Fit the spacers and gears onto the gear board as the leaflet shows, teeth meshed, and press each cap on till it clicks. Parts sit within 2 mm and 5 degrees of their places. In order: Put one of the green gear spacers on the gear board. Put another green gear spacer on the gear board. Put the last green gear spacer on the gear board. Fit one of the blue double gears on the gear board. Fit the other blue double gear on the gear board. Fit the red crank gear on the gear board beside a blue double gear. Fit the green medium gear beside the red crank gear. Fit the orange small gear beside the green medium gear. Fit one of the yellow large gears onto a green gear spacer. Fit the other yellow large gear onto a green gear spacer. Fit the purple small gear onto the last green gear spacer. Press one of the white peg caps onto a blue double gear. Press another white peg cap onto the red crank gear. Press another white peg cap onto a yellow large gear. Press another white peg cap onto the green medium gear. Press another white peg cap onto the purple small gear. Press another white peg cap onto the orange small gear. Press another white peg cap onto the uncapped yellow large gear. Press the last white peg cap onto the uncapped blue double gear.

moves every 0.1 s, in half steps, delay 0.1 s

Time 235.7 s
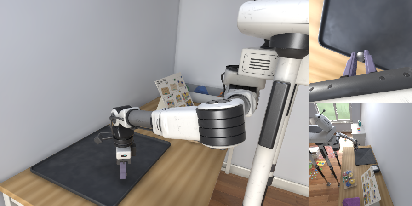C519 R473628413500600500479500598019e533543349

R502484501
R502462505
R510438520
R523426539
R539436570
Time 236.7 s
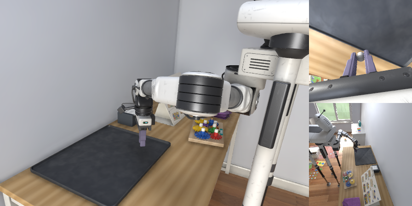C519 R492609446500600500479500598019e518531362

R575500608
R578500605
R581500604
R582500602
R584500600
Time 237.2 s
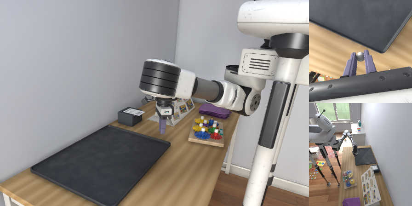C519 R514609475500600500479500598019e497529389

R587500599
R587500597
R588500595
R590500596
R590500596
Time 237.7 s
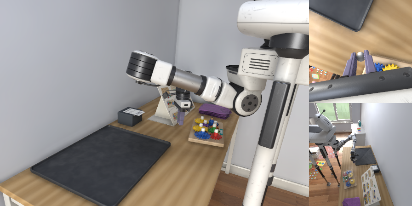C519 R538609501500600499479501598019e488528430

R590500596
R590500596
R590500596
R590500596
R592500597
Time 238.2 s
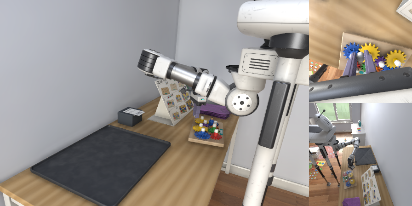C519 R563610527500600499479501598019e497531469

R592500597
R590504596
R584512594503500499500
R572530579
R555544561
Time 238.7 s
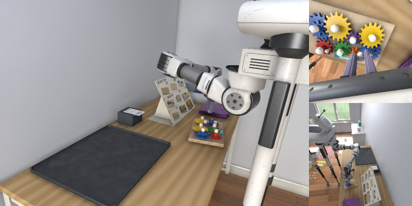C519 R587613552501600499479501598019e517536496

R530546536
R509536516
R499520504
hold
hold
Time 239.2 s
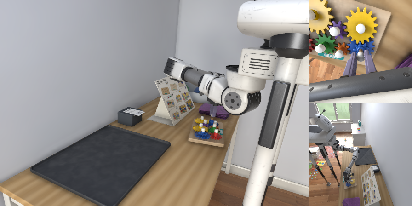C519 R591620556501600500479500598019e522541501

hold
R497508501
R497518501
R499520502
R500516500
R500516500
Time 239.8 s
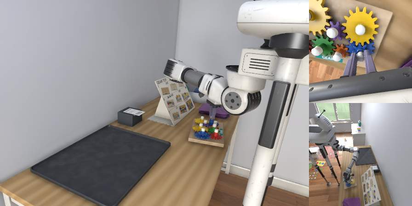C519 R591624557501600500479500598019e522543501

R500518500
R500516500
R500516500
hold
hold
R500506500500500500500
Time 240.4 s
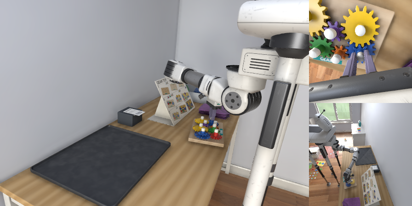C519 R591626557501600500479500598019e522544502

R500498500
R500496500
hold
hold
R500496500500500500517
hold
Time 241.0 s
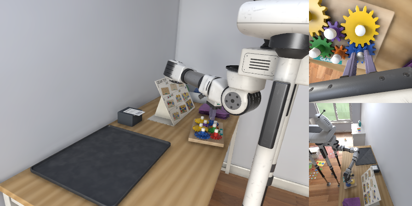C519 R591626557501600500479500598019e522544501

hold
hold
hold
hold
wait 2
R500482500
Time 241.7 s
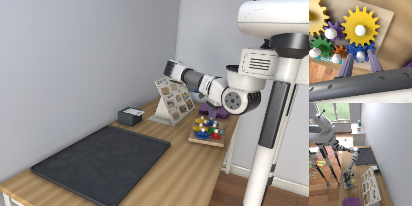C519 R591625557501600500479500598036e522543501

R499460497500500500534
R496436488
R493420472e484446480
R490412454
R487412439
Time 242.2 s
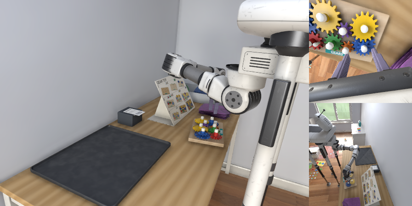C519 R590607551501600501479499598069e518532496

R484420435
R485426440
R490444454
R493464470
R496484486
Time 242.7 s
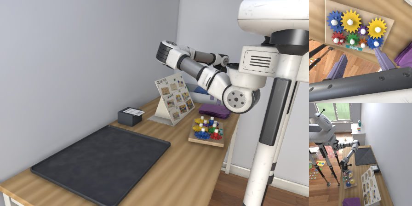C519 R586590537501600501479499598070e511522486

hold
hold
R500500500
hold
hold
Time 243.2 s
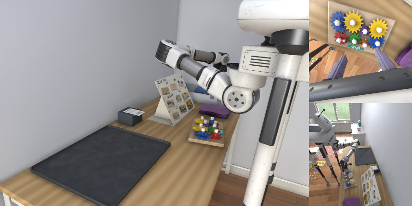C519 R586590537501600500479500598070e511521486

hold
hold
hold
hold
hold
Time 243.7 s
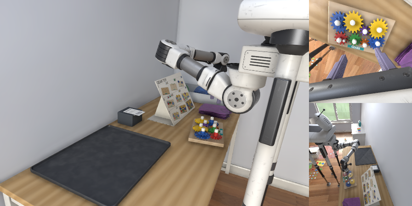C519 R586590537501600500479500598070e511521486

done
